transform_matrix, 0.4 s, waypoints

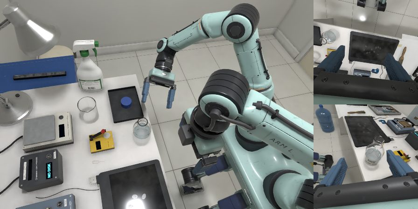R 290 -293 140, 37 82 -43, 91 -25 31, 94. L 297 -24 327, 0 0 -100, 0 100 0, 94. Camera 478 134 814, -23 -51 -83, -96 27 10
right matrix: -0.149 0.915 0.375 0.290 0.506 -0.255 0.824 -0.293 0.849 0.313 -0.425 0.140; gripper: 0.094
left matrix: -1.000 0.000 0.000 0.297 0.000 1.000 -0.001 -0.024 0.000 -0.001 -1.000 0.327; gripper: 0.094

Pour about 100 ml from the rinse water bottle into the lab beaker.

right matrix: 0.127 0.742 0.658 0.305 0.207 -0.669 0.714 -0.285 0.970 0.046 -0.238 0.101
left matrix: -1.000 0.000 0.000 0.296 0.000 1.000 0.000 -0.024 0.000 0.000 -1.000 0.327
